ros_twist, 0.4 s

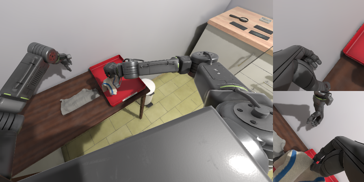R 512 -2 178, 28 20 -94, 76 55 34, 0, tips 14 30 105, 19 42 106, 2 40 106, -11 38 103, -24 40 92. L 669 208 173, 0 0 -100, -100 0 0, 43, tips 13 -11 105, 18 -67 105, 3 -67 105, -10 -67 102, -23 -69 92. Base. Camera 117 -23 630, 47 -17 -86, -34 -94 0

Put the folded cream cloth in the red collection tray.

right_twist: {linear: {x: 0.052, y: 0.001, z: -0.003}, angular: {x: 0.00, y: 0.00, z: -0.08}}
right_gripper: {position: 0.000}
right_thumb: {thumb_x: 0.000, thumb_y: 0.000, thumb_z: 0.000}
right_index: {index_x: 0.000, index_y: 0.000, index_z: 0.000}
right_middle: {middle_x: 0.000, middle_y: 0.000, middle_z: 0.000}
right_ring: {ring_x: 0.000, ring_y: 0.000, ring_z: 0.000}
right_little: {little_x: 0.000, little_y: 0.000, little_z: 0.000}
left_twist: {linear: {x: -0.011, y: 0.002, z: -0.007}, angular: {x: 0.00, y: 0.00, z: 0.01}}
left_gripper: {position: 0.052}
left_thumb: {thumb_x: 0.000, thumb_y: 0.015, thumb_z: 0.000}
left_index: {index_x: 0.000, index_y: -0.018, index_z: 0.000}
left_middle: {middle_x: -0.001, middle_y: -0.015, middle_z: 0.001}
left_ring: {ring_x: 0.000, ring_y: -0.017, ring_z: 0.000}
left_little: {little_x: -0.001, little_y: -0.012, little_z: 0.001}
cmd_vel: {linear: {x: 0.000, y: 0.000}, angular: {z: 0.000}}
